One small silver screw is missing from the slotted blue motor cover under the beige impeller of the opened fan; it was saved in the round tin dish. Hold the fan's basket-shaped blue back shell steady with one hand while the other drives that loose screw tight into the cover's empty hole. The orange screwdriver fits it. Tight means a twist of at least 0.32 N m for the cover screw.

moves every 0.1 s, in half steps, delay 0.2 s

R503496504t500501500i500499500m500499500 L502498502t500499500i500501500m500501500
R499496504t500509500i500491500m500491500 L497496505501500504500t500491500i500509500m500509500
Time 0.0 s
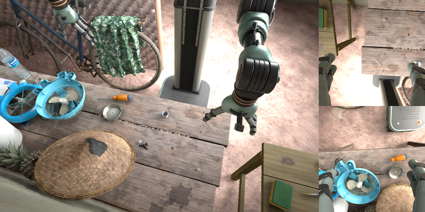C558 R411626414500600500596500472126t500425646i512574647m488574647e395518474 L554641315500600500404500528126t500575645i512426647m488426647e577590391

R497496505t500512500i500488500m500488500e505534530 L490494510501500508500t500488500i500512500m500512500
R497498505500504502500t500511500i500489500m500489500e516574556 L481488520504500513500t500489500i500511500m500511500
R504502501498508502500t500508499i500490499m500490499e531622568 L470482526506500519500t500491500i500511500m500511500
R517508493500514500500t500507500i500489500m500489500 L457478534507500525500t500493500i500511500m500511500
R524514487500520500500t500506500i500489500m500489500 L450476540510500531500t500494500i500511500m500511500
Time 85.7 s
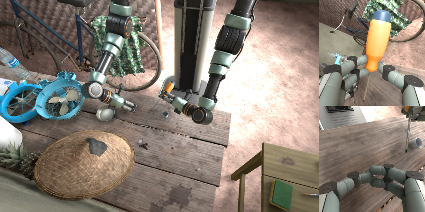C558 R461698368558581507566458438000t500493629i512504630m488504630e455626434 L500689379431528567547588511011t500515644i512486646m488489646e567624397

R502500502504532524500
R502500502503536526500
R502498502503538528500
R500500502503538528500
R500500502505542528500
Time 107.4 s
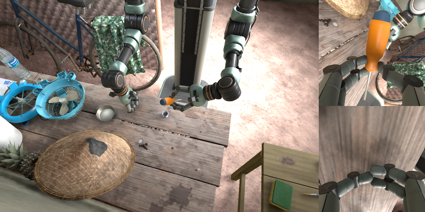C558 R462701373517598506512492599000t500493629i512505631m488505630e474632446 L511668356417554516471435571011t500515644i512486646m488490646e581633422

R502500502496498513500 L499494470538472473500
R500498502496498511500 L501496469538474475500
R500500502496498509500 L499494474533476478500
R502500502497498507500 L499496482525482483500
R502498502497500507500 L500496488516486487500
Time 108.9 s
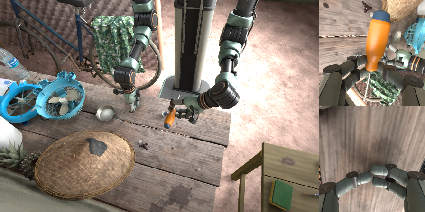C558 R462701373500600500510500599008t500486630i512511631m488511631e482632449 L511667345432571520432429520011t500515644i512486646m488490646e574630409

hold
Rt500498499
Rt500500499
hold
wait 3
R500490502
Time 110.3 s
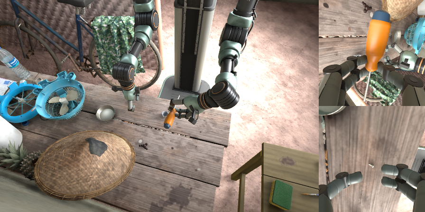C558 R462693373500600500510500599030t500476630i512523631m488523631e484632450 L511667345432571520432429520011t500515644i512486646m488490646e574630409

R500490500
hold
hold
Rt500498502i500502502m500502502
Rt500488510i500513510m500513510
Rt500472517i500531517m500531517
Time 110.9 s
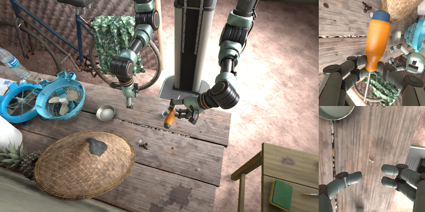C558 R462689373500600500510500599031t500476630i512523631m488523631e484632450 L511667345432571520432429520011t500515644i512486646m488490646e574630409

Rt500456514i500539514m500539514
Rt500463507i500534507m500534507
Rt500476500
Rt500490498i500512499m500513499
hold
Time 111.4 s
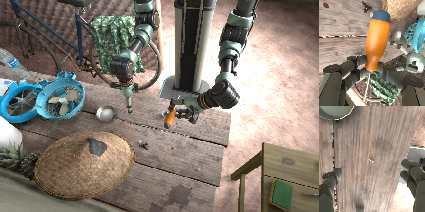C558 R462689373500600500510500599122t500429647i512568648m488567648e484632450 L511667345432571520432429520011t500515644i512486646m488490646e574630409

Rt500498499i500504499m500504499
R504494497498496498500t500508499i500492499m500491499 L496498503502498500500t500473485i500526487m500516492
R509490492495490497500t500512500i500489500m500488500 L491498504506496499500t500472484i500527486m500517491
R515482483490482492500t500511499i500489499m500490499 L487498506508494497500t500471484m500518492
R520476476486472488500t500509499i500490499m500490499 L483498507509492496500m500517492
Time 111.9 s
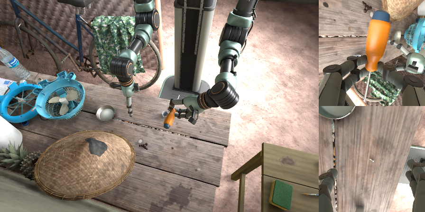C558 R463688372502600498505502600112t500435646i512564647m488564647e484632450 L509667345432570520432429517010t500515644i512486646m488490645e573630409

R525470467483464485500t500507500i500489500m500489500 L481496508511492496500
R531466460480456481500t500506500i500488500m500488500 L485496505510494498500
R535462455476452480500t500506500i500488500m500488500 L492498503
R536458453474450478500t500506500i500488500m500488500 L496498503502498500500
R536458453476450478500t500507500i500488500m500488500 L500498502
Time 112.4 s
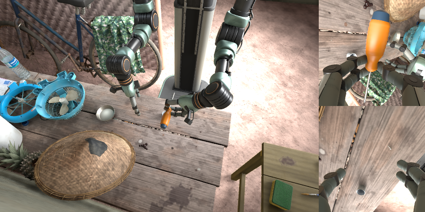C558 R471680361521597484471522593086t500445645i512548647m488548647e482632447 L506667346433570522429430508010t500515644i512486646m488490645e570629409

R536458451476450478500t500508500i500488500m500488500
R534460453476450478500t500509500i500488500m500488500
R536460451476450478500t500509500i500495500m500495500 L500498502
R536460451476450478500t500509500i500495500m500495500
R536460451476450478500t500511500i500496500m500496500
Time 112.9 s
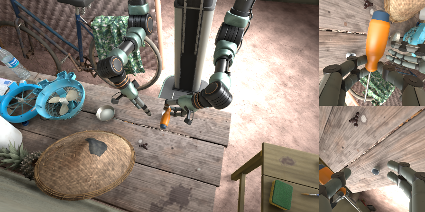C558 R480670349545587480442545568061t500456646i512534647m488534647e475629437 L506667346433571522429430508010t500515644i512486646m488490645e570629409

R536460451476452478500t500501500i500499500m500499500
R536462453476452480500t500508499i500491499m500491499
R537474459479460484500t500503500i500499500m500499500
R541492468483470487500t500505500
R541512480490482492500t500505500i500499500m500498500
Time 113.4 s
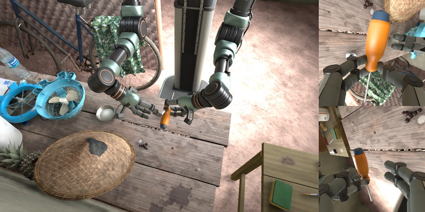C558 R491661335568572488432569526045t500466645i512528646m488528646e470622421 L506667346433571522429430508010t500515644i512486646m488490645e570629409

R537524491t500502500i500501500m500501500
R532528496i500501500
R526524499
R516514501
R508504501
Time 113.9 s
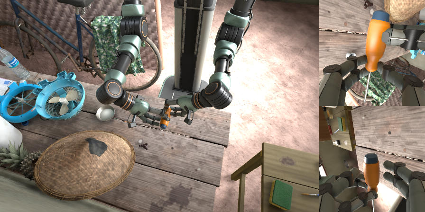C558 R499667333570570490432571520044t500469645i512529647m488529647e474619417 L506667346433571522429430508010t500515644i512486646m488490645e570629409

R502500502
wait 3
Rt500504500i500496500m500496500
Rt500505500i500495500m500495500
Ri500495500m500495500
Rt500505500i500495500m500495500
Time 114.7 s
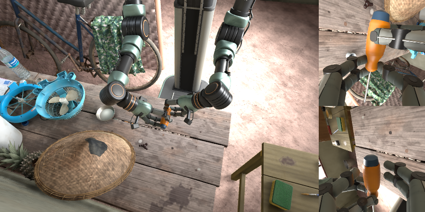C558 R500667333570570490432571520039t500471645i512527647m488527647e474619417 L506667346433571522429430508010t500515644i512486646m488490645e570629409

Rt500505500i500495500m500495500
Ri500495500m500495500
Rt500505500i500495500m500495500
Rt500499500i500495500m500495500
Rt500506498i500495498m500495498
Rt500519493i500486495m500486495
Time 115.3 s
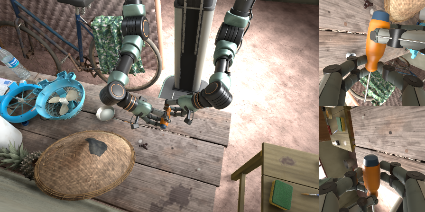C558 R500667333570570490432571520027t500477646i512520647m488521647e474619417 L506667346433571522429430508010t500515644i512486646m488490645e570629409

Rt500531485i500479491m500478491
Rt500533483i500477490m500476490
Rt500533483i500475489m500475489
Rt500532484
hold
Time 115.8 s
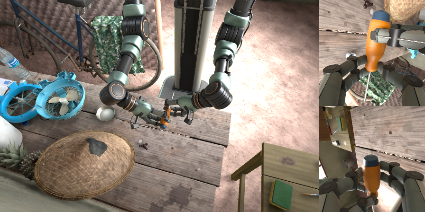C558 R500667333570570490432571520023t500479645i512519646m488519646e474619417 L506667346433571522429430508011t500516644i512486646m488490646e570629409

hold
Lt500484493i500515494m500509497
Lt500501500i500501500m500501500
Lt500501500i500499500m500499500
Lt500502500i500497500m500497500
Lt500503500i500497500m500496500
Lt500508500i500492500m500487500
Lt500516500i500484500m500477500
Lt500513501i500486500m500475500
Lm500487500
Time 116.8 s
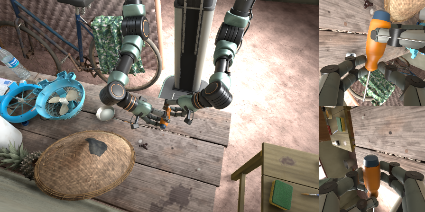C558 R500667333570570490432571520023t500479645i512519646m488519646e474619417 L506667346433571522429430508025t500522645i512479646m488482646e570629409

Lm500497500
Lm500502501
Lt500501500
hold
hold
hold
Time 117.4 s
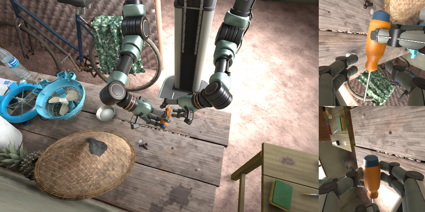C558 R500667333570570490432571520023t500479645i512519646m488519646e474619417 L506667346433571522429430508050t500534646i512467646m488467647e570629409

hold
L504494501
L512488498
L524480496
L535472492
R497498505498496502500 L539466491
R488498510493492507500 L539466491
R477496518486486515500 L533470492
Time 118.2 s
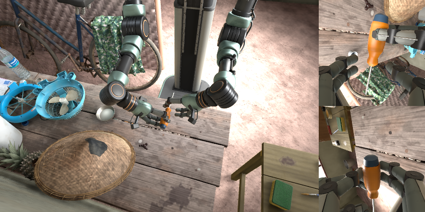C558 R500667333570570490432571520023t500479645i512519646m488519646e474619417 L511663344433571522429430508050t500534646i512467646m488467647e575629407

R467498528482478522500 L524478496
R456500536477470529500 L514486498
R447500544474464533500
R443500547470458536500
R441502547470450538500
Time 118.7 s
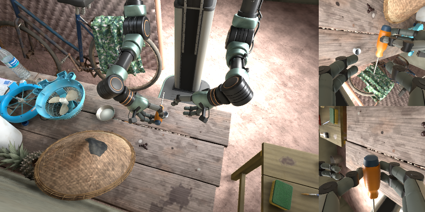C558 R490668340556582490417555491023t500479645i512519646m488519646e476624424 L518657342433571522429430508050t500534646i512467646m488467647e580629405

R445502545476444535500
R451502541481438532500 L500498502
R454504539483434531500 L500498502
R456506536485436529500
R458506538487434527500
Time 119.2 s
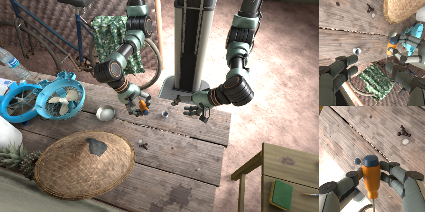C558 R476669351535593493421525444023t500479645i512519646m488519646e477627432 L518657342433571522429430508050t500534646i512467646m488467647e579629405

R458506536488432525500
R461508533492430522500 L497502505504498501500
R463508533493428518500 L491508508511496502500
R467510530495428515500 L482516511517492503500
R467510528496428513500 L474522515523488506500
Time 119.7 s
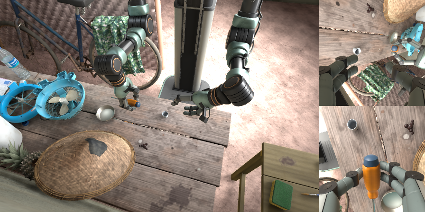C558 R465671360516599498466503406023t500479645i512519646m488519646e477629437 L517658343432570523430429506050t500534646i512467646m488467647e579629405

R467510530497428515500 L471528519528484507500
R467510530496428513500 L471530519530484507500
R469508530498426511500 L469530522532484508500
R469508530497428509500 L469528520530484509500
R469508528497426507500 L469530520530484507500
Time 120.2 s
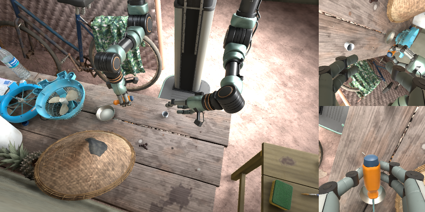C558 R455675368504600501536499407023t500479645i512519646m488519646e475631443 L509665348425558531435427478050t500534646i512467646m488467647e577629406

R470508528499426504500 L469528520530484507500
R472506525498428502500 L471528519530484507500
R472508527500426500500 L471530519532484506500
R472506527500426500500 L471528519530484509500
R470506526500426500500 L469528520530484509500
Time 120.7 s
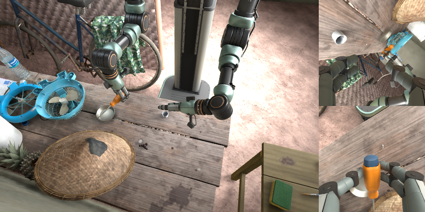C558 R448677375500600500582500443023t500479645i512519646m488519646e469632450 L502672352417545533444433452050t500534646i512467646m488467647e575629407

R472506525500428500500 L471528521530486507500
R472506525500426500500 L471528521530486507500
R472506527500426500500 L475526517525486506500
R472506527500428500500 L482518511517490503500
R472506525498428500500 L489510508511494502500
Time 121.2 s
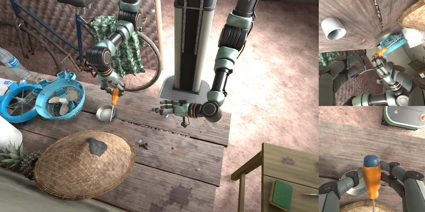C558 R440679381500600500600500507023t500479645i512519646m488519646e460632458 L493680357410530532456446428050t500534646i512467646m488467647e572628406

R472506525498426500500
R474508525500428500500
R476510525500434500500
R479522520500444500500 L502498502500500500500
R486538515500460500500
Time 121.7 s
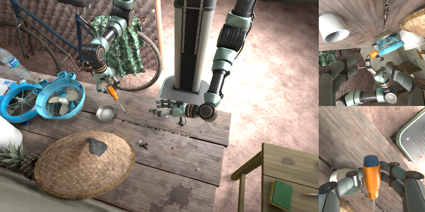C558 R432682387500600500575500566023t500479645i512519646m488519646e451630465 L491682358409527530460451423050t500534646i512467646m488467647e571628405

R494542509500478500500
R499536504 L502498502
R500520502
R502506502t500531484m500474488
R502500502
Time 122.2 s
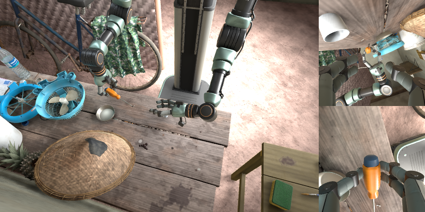C558 R430691390500600500556499583023t500479645i512519646m488519646e451630467 L491682358409527530460451423050t500534646i512467646m488467647e571628405

hold
hold
R502504502500498500500
R503510504
R505514503
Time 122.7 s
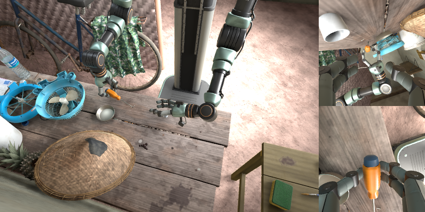C558 R430692390500600500556500583023t500479645i512519646m488519646e452630467 L491682358409527530460451423050t500534646i512467646m488467647e571628405

R505512503
R502510502
R500508502
hold
hold
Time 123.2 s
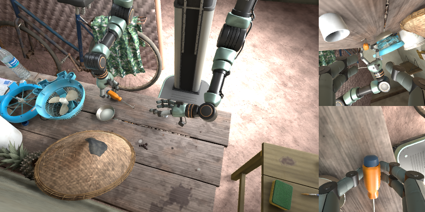C558 R430696391500600500556500583023t500479645i512519646m488519646e453631466 L491682358409527530460451423050t500534646i512467646m488467647e571628405

hold
Rt500516494i500486495m500486495
Rt500501500i500499500m500499500
Rt500499500i500501500m500501500
Rt500498500i500503500m500503500
Rt500497500i500504500m500504500
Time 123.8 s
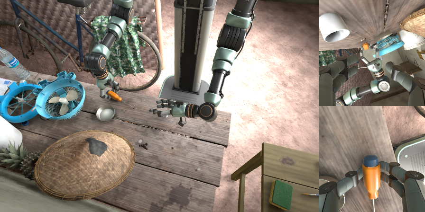C558 R430696391500600500555500583026t500477645i512520647m488520647e453631466 L491682358409527530460451423050t500534646i512467646m488467647e571628405

Rt500492500i500509500m500509500
Rt500483500i500517500m500516500
Rt500477500i500523500m500523500
Rt500474500i500527500m500527500
Rt500475500i500528500m500528500
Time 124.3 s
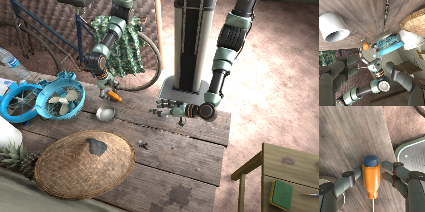C558 R430696391500600500555500583050t500465645i512532647m488532647e453631466 L491682358409527530460451423050t500534646i512467646m488467647e571628405

Rt500472500i500524500m500524500
Rt500481500i500518500m500518500
Ri500513499m500513499
Rt500495499
hold
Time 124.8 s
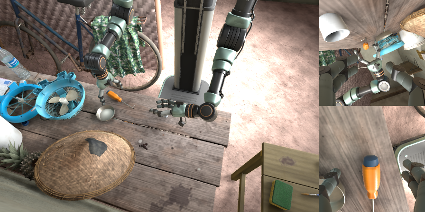C558 R430696391500600500555500583124t500428646i512569647m488568647e453631466 L491682358409527530460451423050t500534646i512467646m488467647e571628405

hold
Rm500501500
hold
hold
Rt500501500
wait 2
R502490502
R502478502
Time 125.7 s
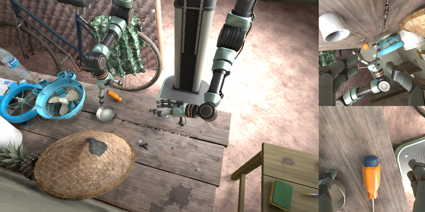C558 R430696391500600500555500583126t500425645i512574646m488574646e453631466 L491682358409527530460451423050t500534646i512467646m488467647e571628405

R502462502
R502450502
R504452497500514502500
R508468490500534502500
R513482483500552500500
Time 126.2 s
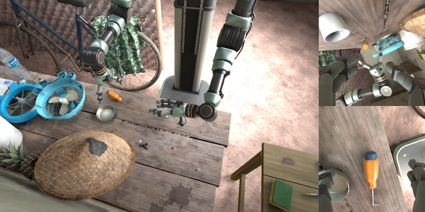C558 R430687390500600500559500581126t500425645i512574646m488574646e451630467 L491682358409527530460451423050t500534646i512467646m488467647e571628405

R518490478500566500500
R520496478500572500500
R520496478500574500500
R518498478500576500500
R518498478498574500500
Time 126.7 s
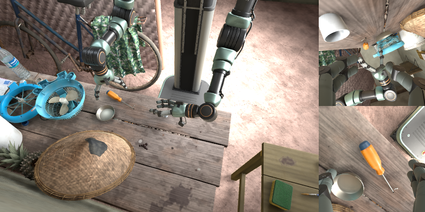C558 R434685385500600500594500535126t500425645i512574646m488574646e456631461 L491682358409527530460451423050t500534646i512467646m488467647e571628405

R520498478500576500500
R520496478500576500500
R518496478500574500500
R520498478500574500500
R520500476498576500500
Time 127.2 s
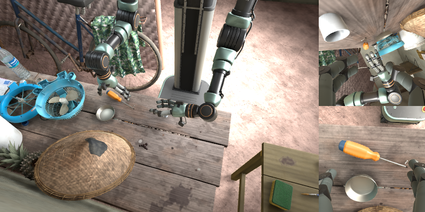C558 R439684379500600500595500468126t500425645i512574646m488574646e461632455 L491682358409527530460451423050t500534646i512467646m488467647e571628405

R518502476498576500500
R520504478498576500500
R520504476498576500500
R520504476498576500500
R518504476498574500500
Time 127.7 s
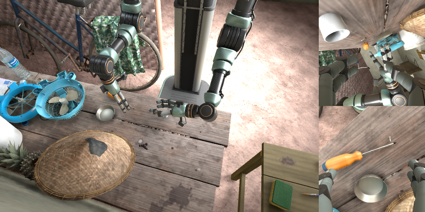C558 R444685372500600499552499415126t500425645i512574646m488574646e467632449 L491682358409527530460451423050t500534646i512467646m488467647e571628405

R520506476498574498500
R518504476498574500500
R520506478498576500500
R520504478498574500500
R516506479498566500500
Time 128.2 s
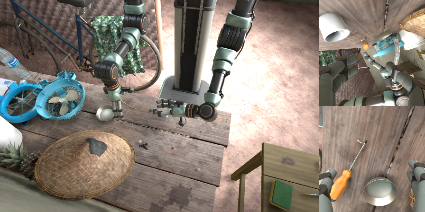C558 R449687365499600498487498401126t500425645i512574646m488574646e472631443 L491682358409527530460451423050t500534646i512467646m488467647e571628405

R513508481498558500500
R512514488498544500500
R507526495498524500500
R502532500
R500528502498502500500
